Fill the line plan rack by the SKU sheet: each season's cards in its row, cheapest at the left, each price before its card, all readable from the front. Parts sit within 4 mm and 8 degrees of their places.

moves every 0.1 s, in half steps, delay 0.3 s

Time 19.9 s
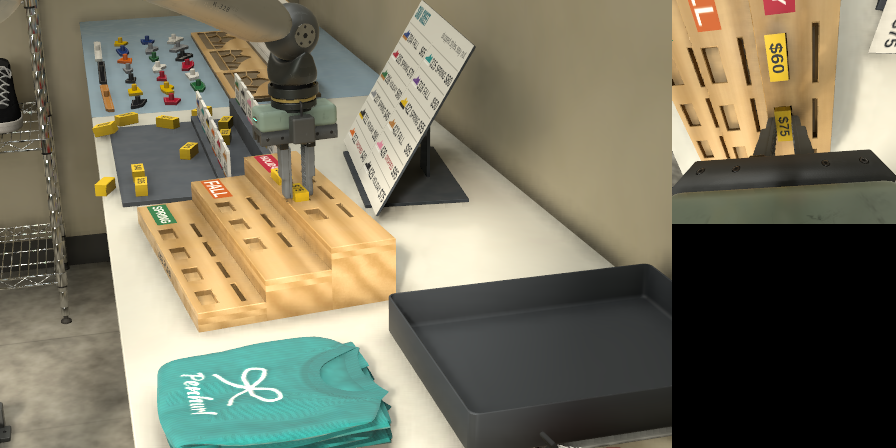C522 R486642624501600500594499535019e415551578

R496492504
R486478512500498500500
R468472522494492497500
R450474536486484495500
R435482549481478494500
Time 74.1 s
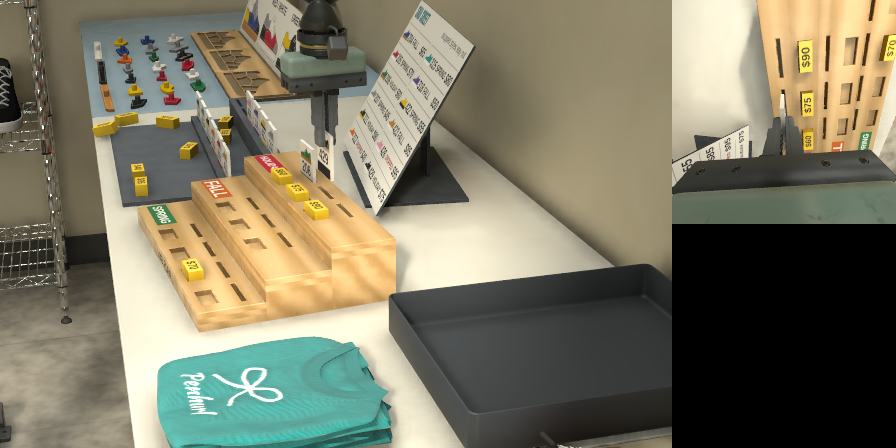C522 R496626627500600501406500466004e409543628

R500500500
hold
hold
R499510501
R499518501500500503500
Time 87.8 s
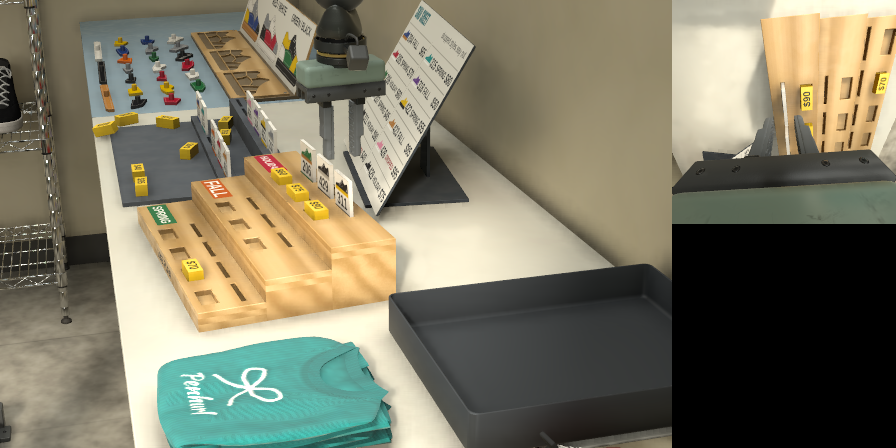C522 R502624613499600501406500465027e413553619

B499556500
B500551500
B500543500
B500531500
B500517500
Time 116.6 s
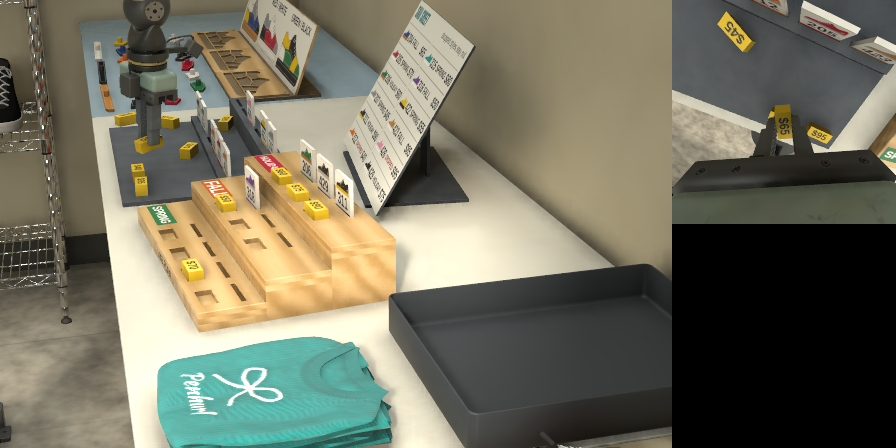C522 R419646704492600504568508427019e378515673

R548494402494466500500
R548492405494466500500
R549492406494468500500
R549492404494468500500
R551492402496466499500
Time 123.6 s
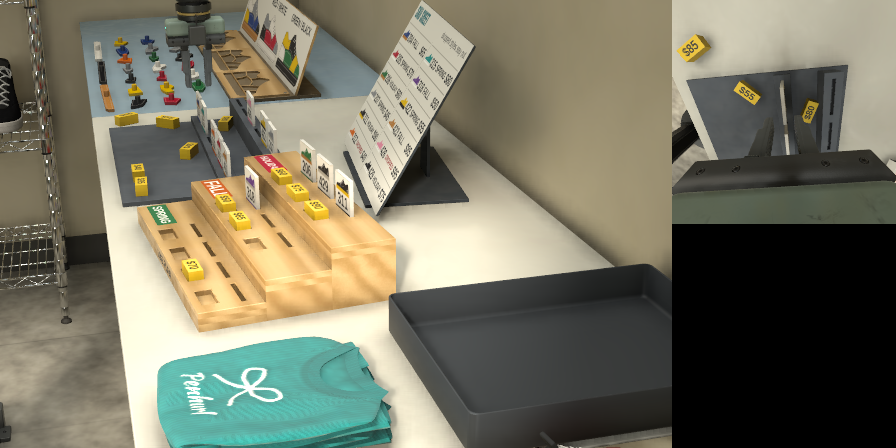C522 R429641786500600499597500525027e382550715

hold
hold
R501518501
R501536501
R501540501
R500534500
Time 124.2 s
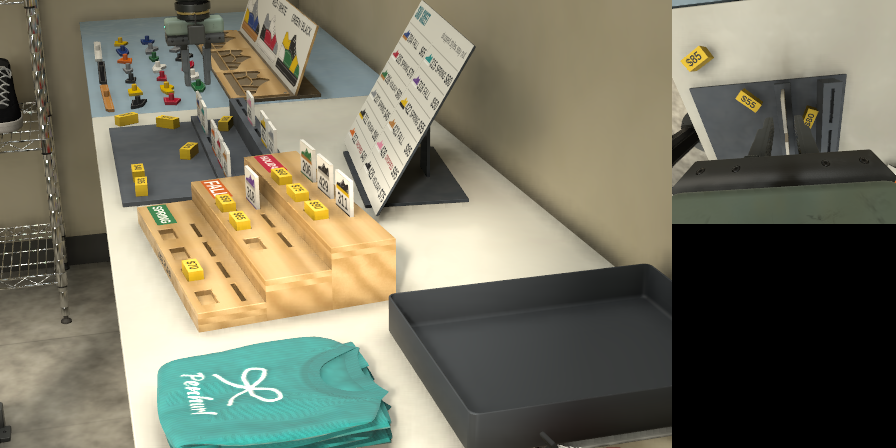C522 R428641788500600500597500525027e382552717

R500522500
R500514500
R500506500
hold
R500500500501500501473
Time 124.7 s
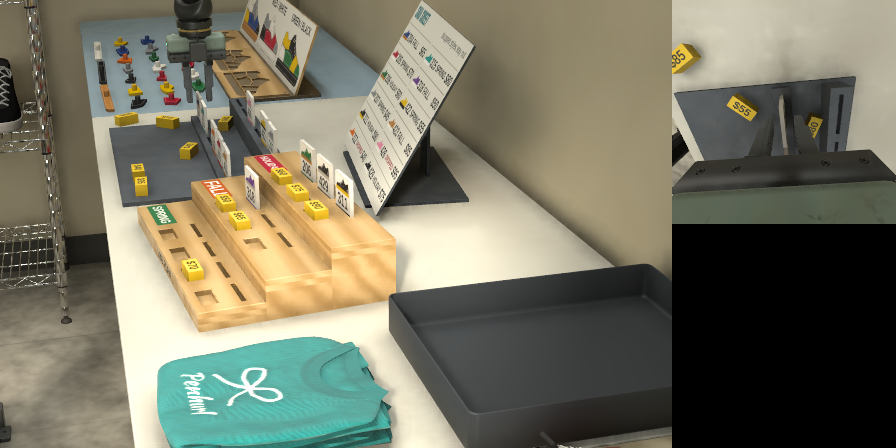C522 R429649789500600500597500525027e383558718

hold
hold
hold
R500496500
R500480500
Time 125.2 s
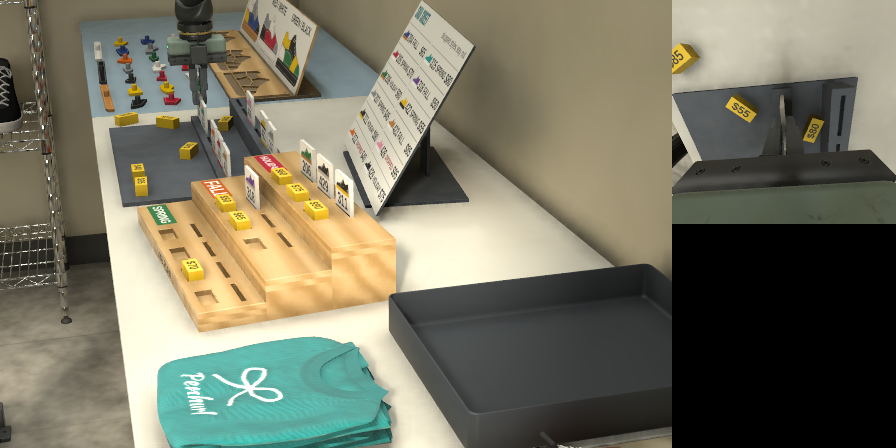C522 R429651789499600500597500525004e383558718

R500460500
R501438499e498468487
R501420496e497460483
R504408484e494448478
R508408474e493444472
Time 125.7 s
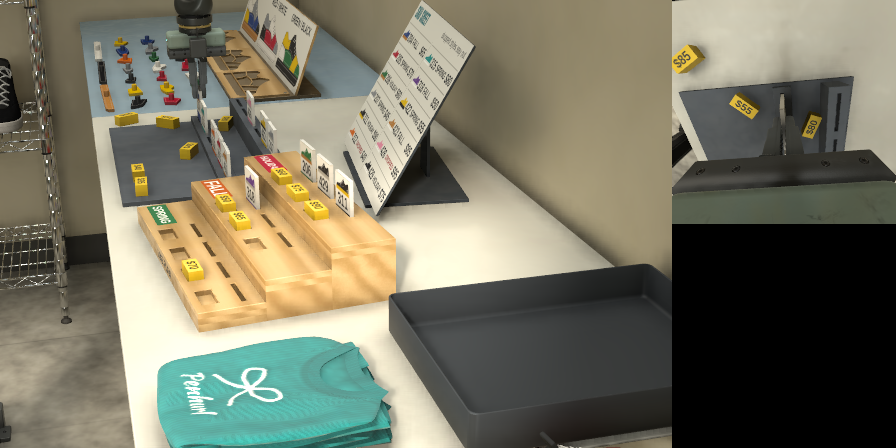C522 R428648789499600501597500525004e382555717

R511430461500498500500e499450466
R514458447e504454457
R520478426499498501500e508454445
R525490409e511456436
R526498399500498500500e510458430
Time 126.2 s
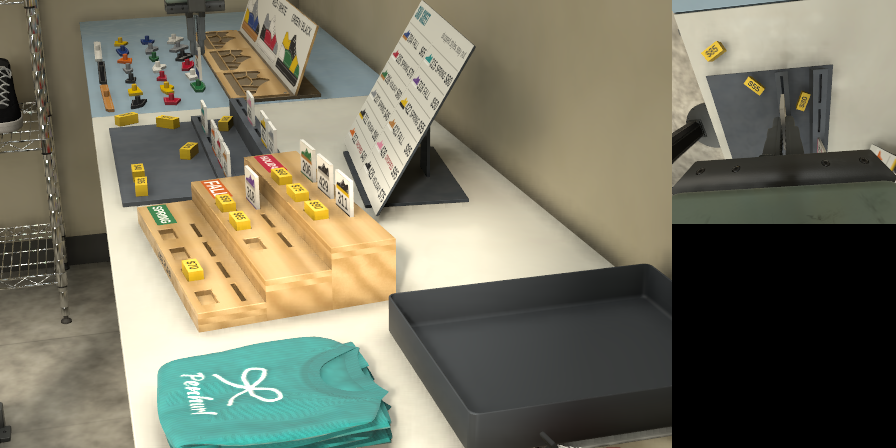C522 R430625784500600501597500525004e381542710

R528498394e508460428
R528496394
R529496396500498500500
R529498396
R529498393
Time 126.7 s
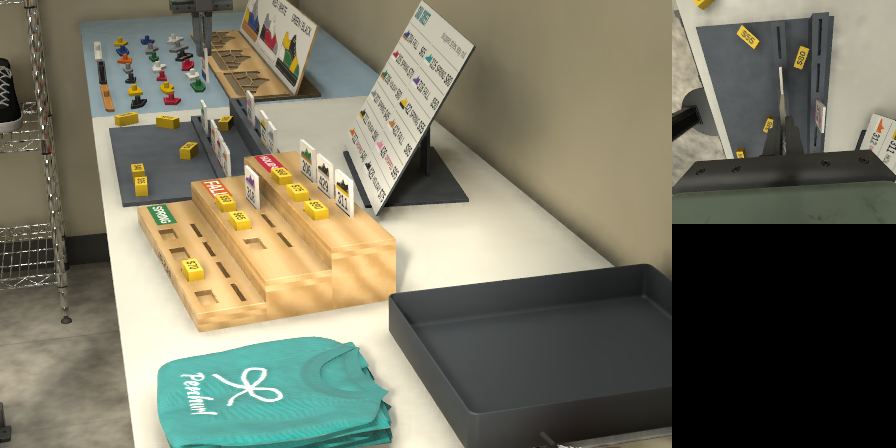C522 R437620758500600501596500527004e384529692

R529496393499498501500
R529496396
R529498396
R528496394499498499500
R529496393
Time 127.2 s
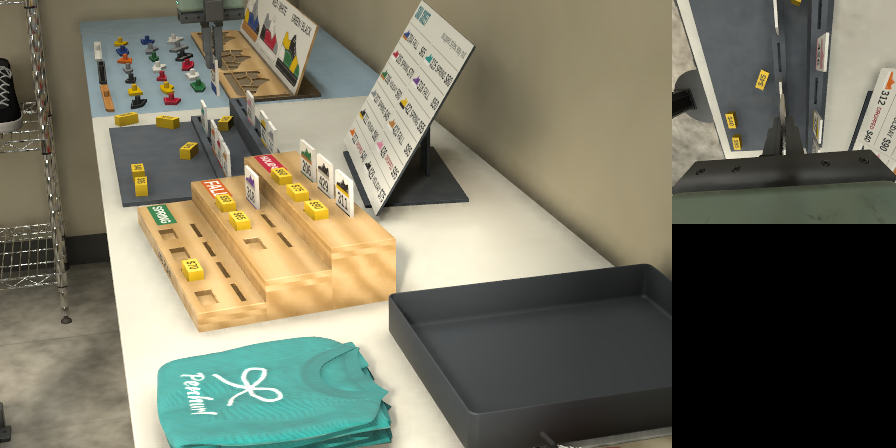C522 R444620731500600501596500528004e384522674

R529498396
R529498396500498500500
R528496394
R529496393
R531498394
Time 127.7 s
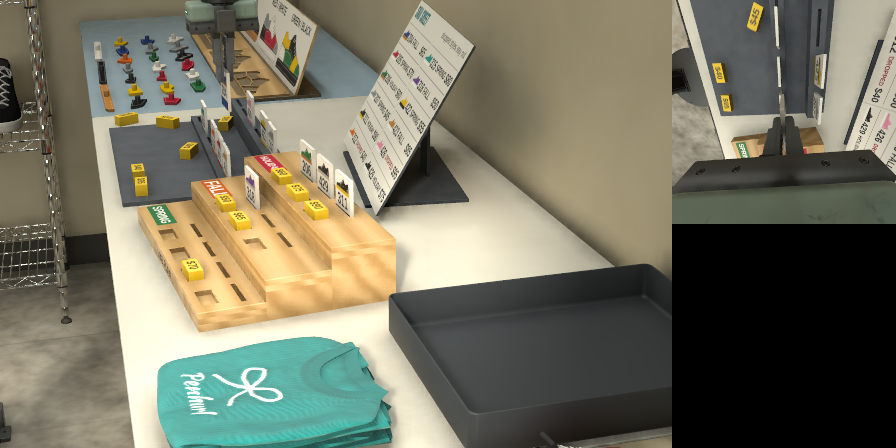C522 R453619702500600500595500530004e383519659

R529498396500498500500e504514446
R528498394
R529498393
R529500396500498500500
R529502396
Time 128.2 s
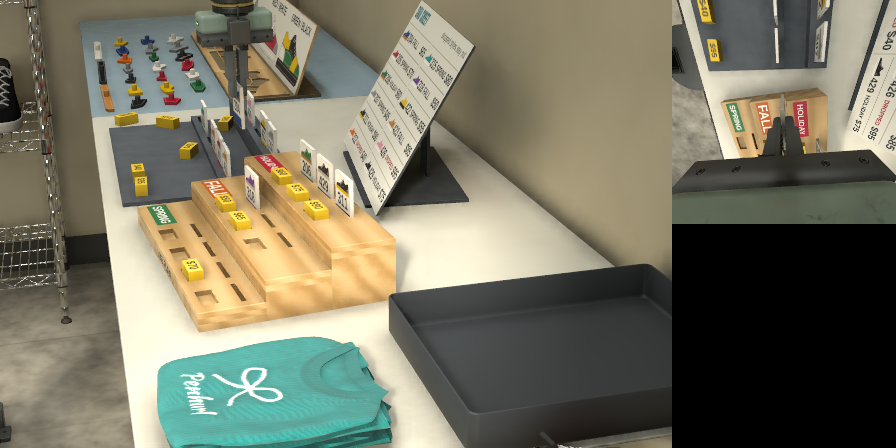C522 R462618669500600500595500531004e384521644

R528504394499498499500
R526504399
R525508409
R522526427500498500500
R515546446
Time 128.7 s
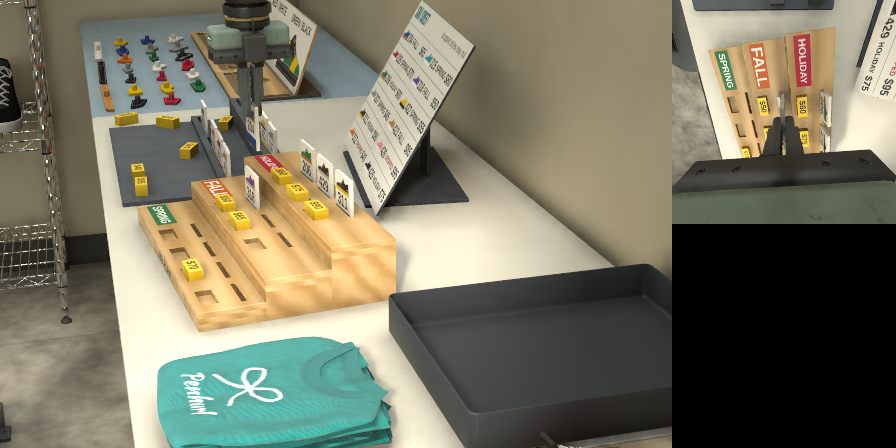C522 R470618640500600500594500533004e385528632

R509558464
R506558479
R504548490499498499500
R501536496
R500518500
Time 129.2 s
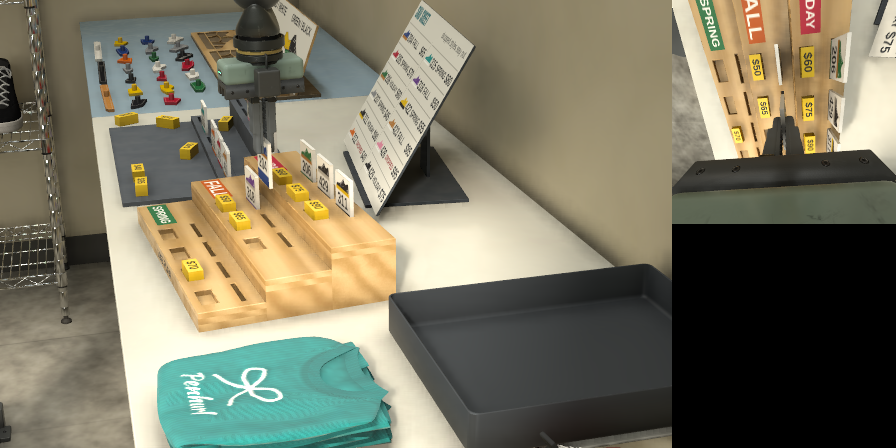C522 R475627621500600500594500534004e390539624

hold
hold
hold
R497508500501500501500
R497518500
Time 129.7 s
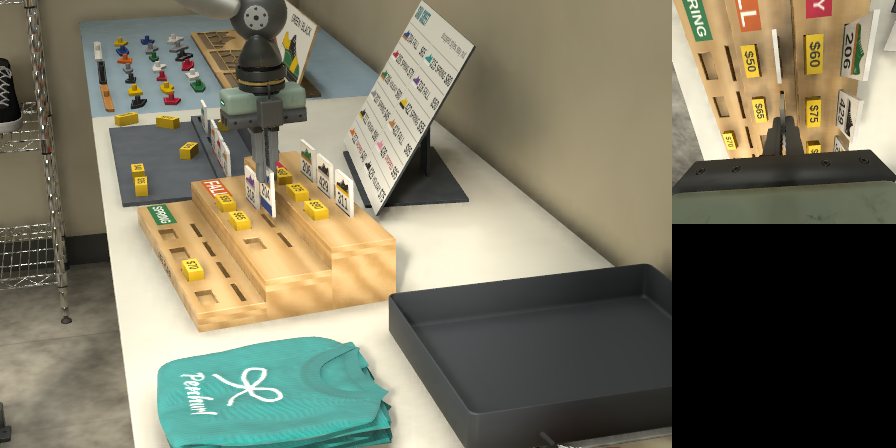C522 R476635620500600500594500535004e391543623

R500522500501498501500
R500520500
R500520500500500500500
R499520501
R500514500
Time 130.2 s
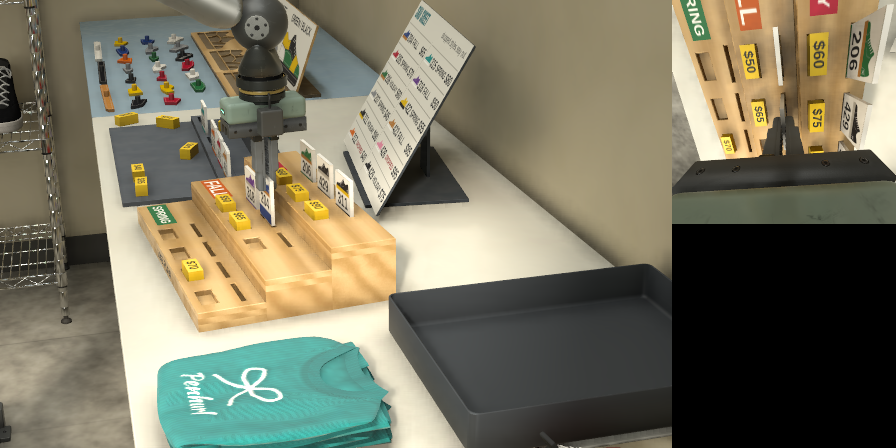C522 R475639620499600501593500536004e392545623

R500508500
hold
hold
R500500500500500500510
R500500500500500500506
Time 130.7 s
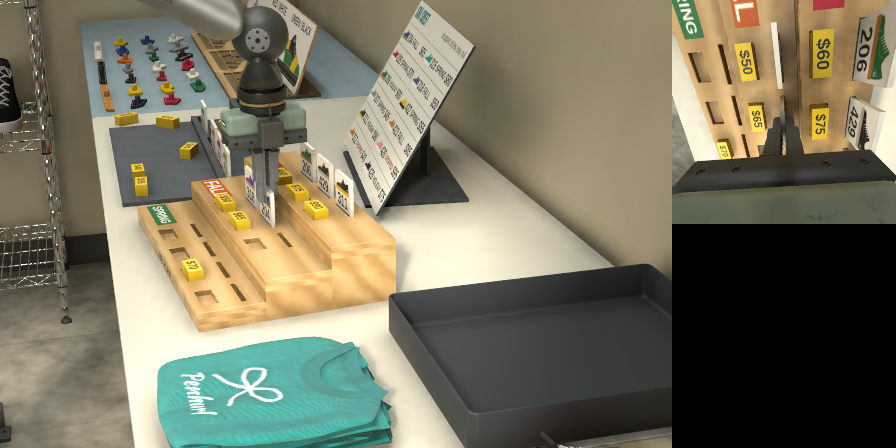C522 R475643620499600501593500536004e393547623

hold
hold
R500498500500500500505
R500482500
R499464501
R495454509500504500500
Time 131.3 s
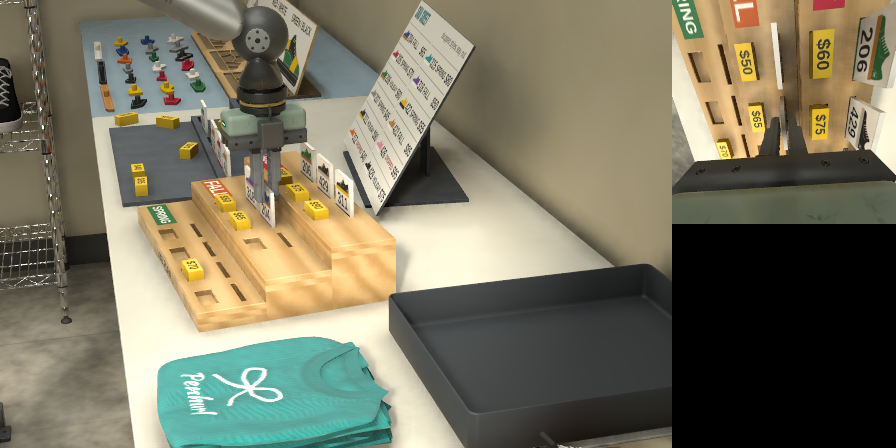C522 R475643620500600500593500536010e393547623

R489456523500510500500
R479470546500514500500
R468484569500516500527
R462492585500518500500e482454527
R456496593500518500500e483454533
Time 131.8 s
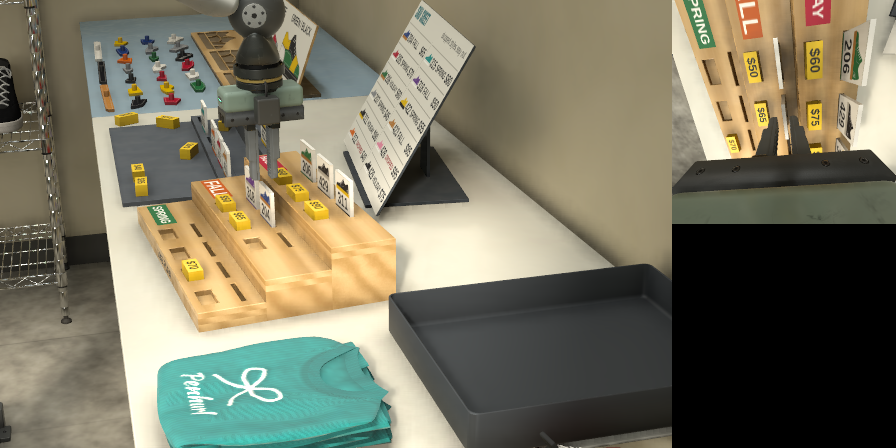C522 R474634622500600500595500532015e390541624

R454500596501516501500
R454506599501516501500
R455512598500518500500
R456514596500518500500
R456514596500516500500
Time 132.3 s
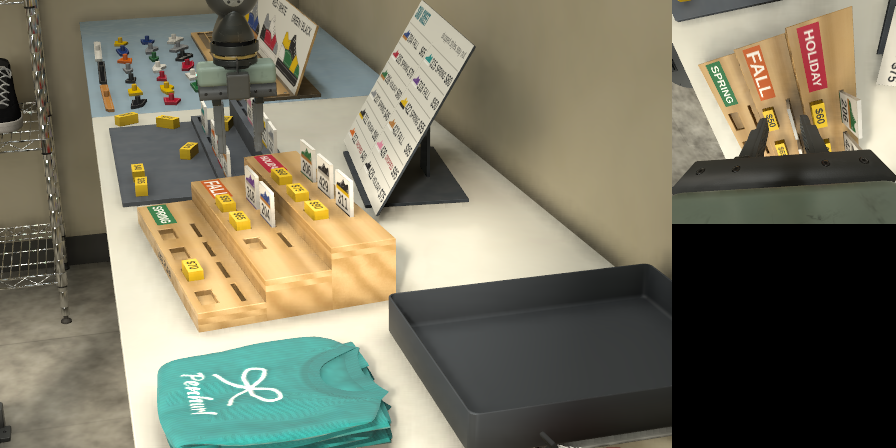C522 R463631645500600501599500516042e386527633

R455514598500516500500
R454514596501518501500
R454514596501518501500
R455514598499516501500
R455512598499516501500
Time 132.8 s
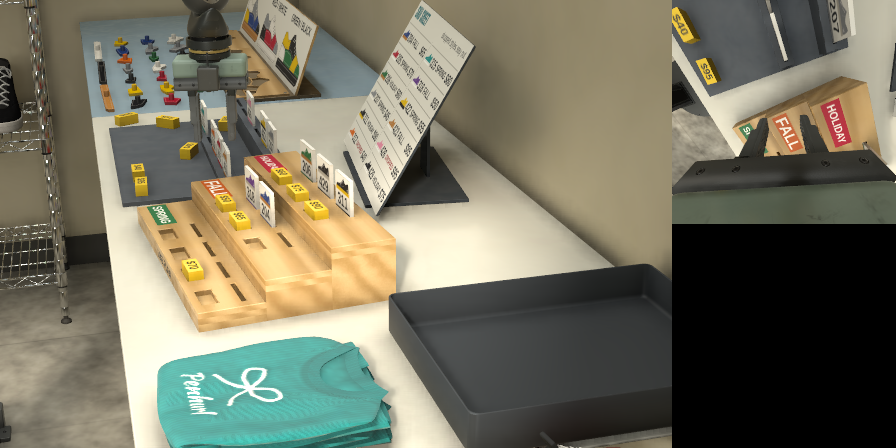C522 R450635673500600500600500500042e383520648

R455514598500518500500
R456514596500518500500
R454514596500516500500
R454514596500516500500
R455514595500518500500
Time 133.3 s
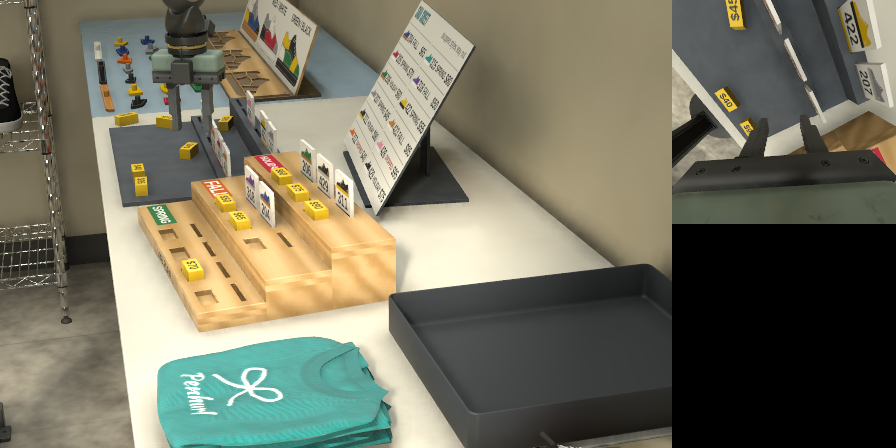C522 R437639700500600500598500482042e382518665

R456516596500518500500
R455514598500516500500
R455514598500516500500
R455514598500518500500
R454514596500518500500
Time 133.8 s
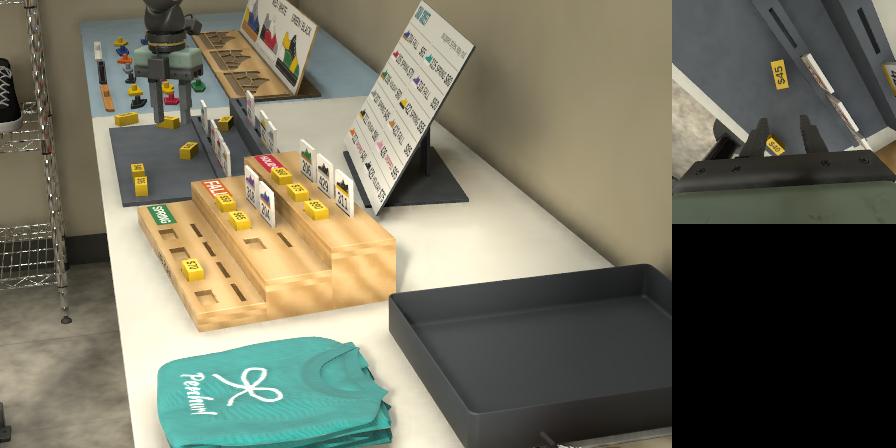C522 R424643727500600500594500466042e379519684

R454514596501516499500
R456514596501516499500
R456514596501518501500
R454514596501518501500
R454514596500516500500
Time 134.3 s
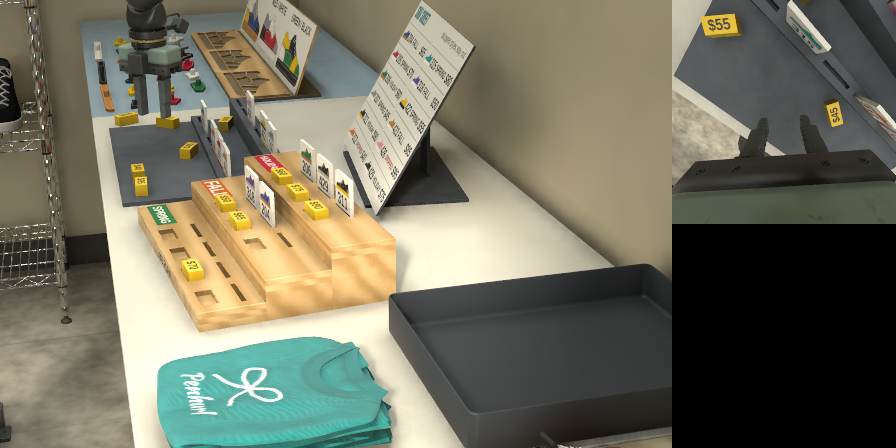C522 R411647754500600500587500451042e373524703

R454514596500516500500
R458514595500518500500
R459514588500518500500
R464512576500516500500
R471508563501516499500
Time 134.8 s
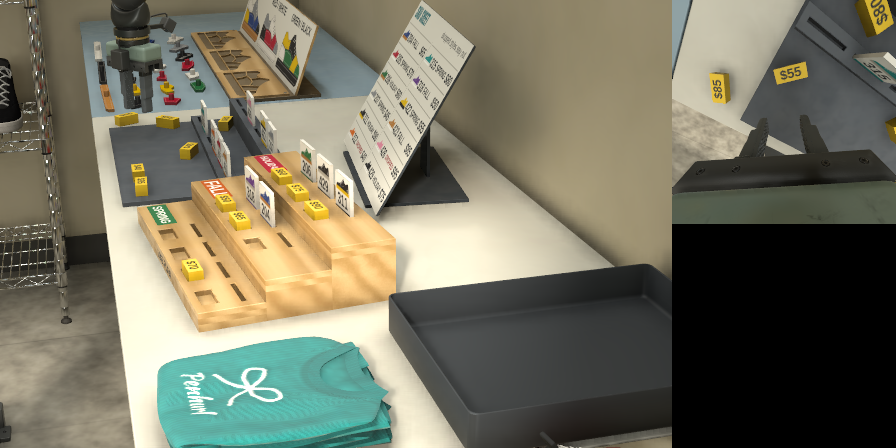C522 R398651781500600500578500437042e366533720

R479506546501514499500
R487504529500510500500
R495504514
hold
hold
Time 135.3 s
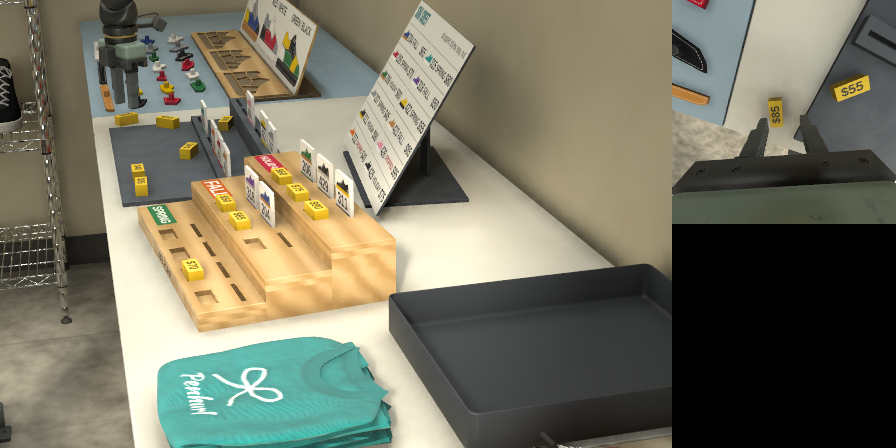C522 R389654800500600500567500425042e359544732

hold
R500514500
R499526501
R499530501
R500526500
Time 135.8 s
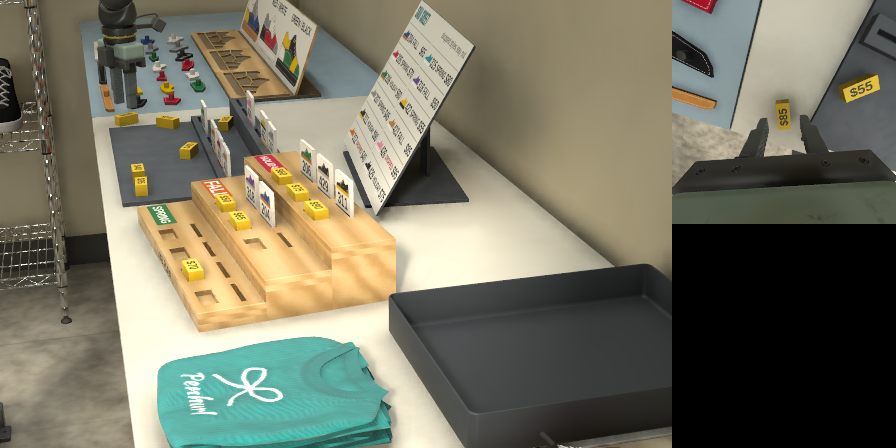C522 R388655802500600500565500424042e358545734

R500518500
R500510500
R500504500
hold
R500500500501500499471
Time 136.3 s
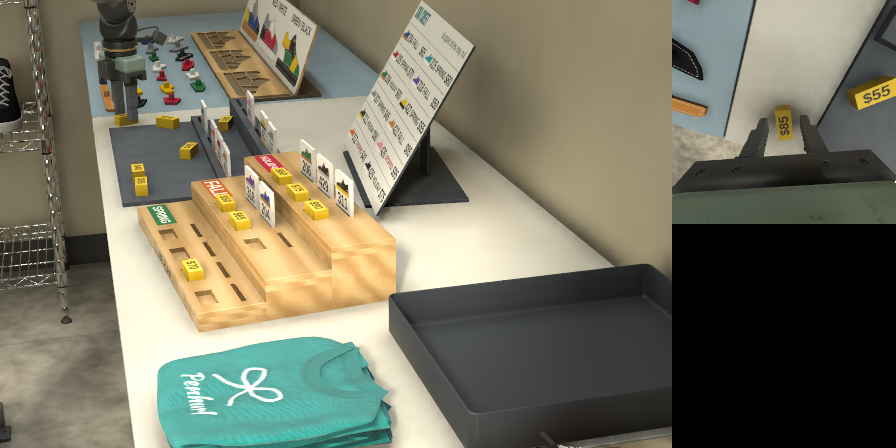C522 R388661802500600500565500424042e359549735

hold
hold
hold
R501498499
R501482499500502500500
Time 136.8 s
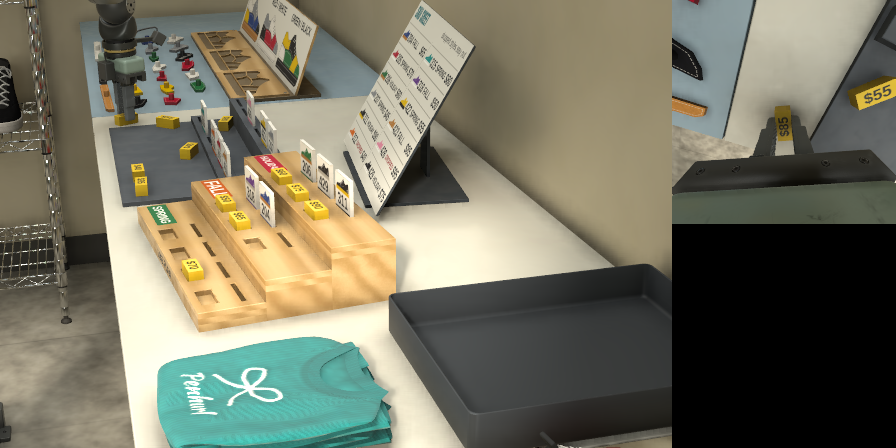C522 R388662802501600500565500424019e359549735

R503464494500504500500
R508460477500512500500
R517464456499520501500
R528474433500524503500
R537484414500524500500e524450451
R539490403500524500500e524452448
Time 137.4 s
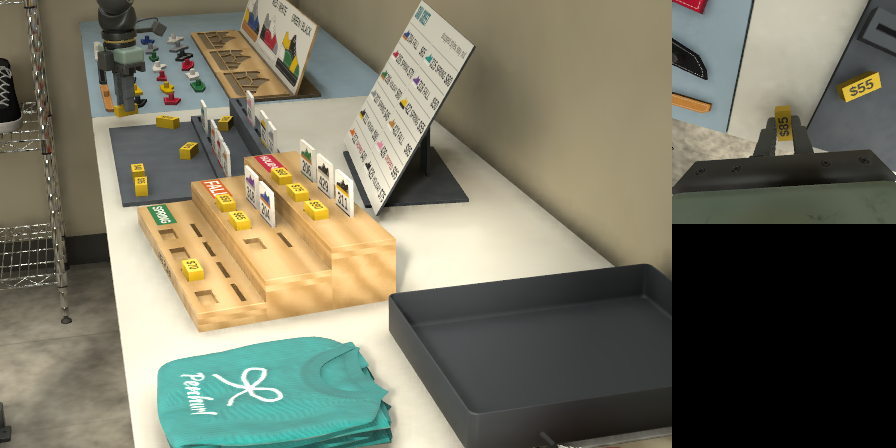C522 R389656801501600501563500423019e358544733

R541492401500526500500
R541492401500526500500
R539492400499524501500
R541494398499524501500
R542494400500526500500
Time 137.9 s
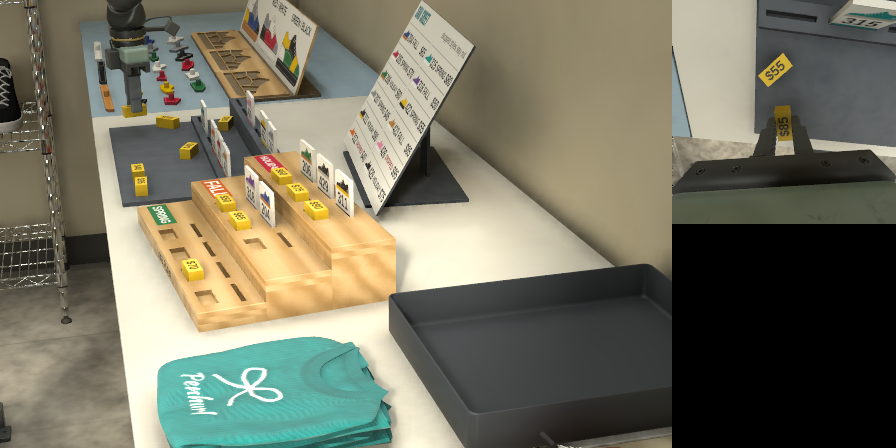C522 R399651776500600501541501409019e363530720

R541492401500526500500
R539492400497524500500
R541492398497524500500
R541492401500526500500
R542492400500526500500
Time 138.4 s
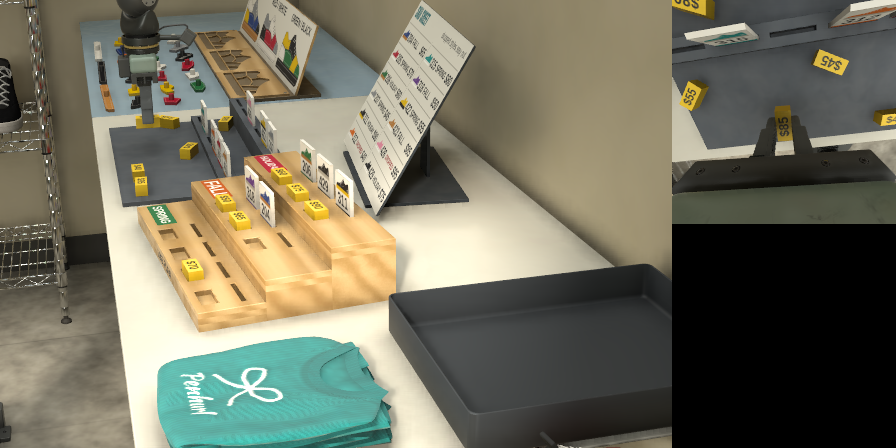C522 R410649748500600501518501402019e368522706

R541494398500524500500
R539494400500524500500
R541492401500526500500
R542492400500526500500
R541492398500524500500
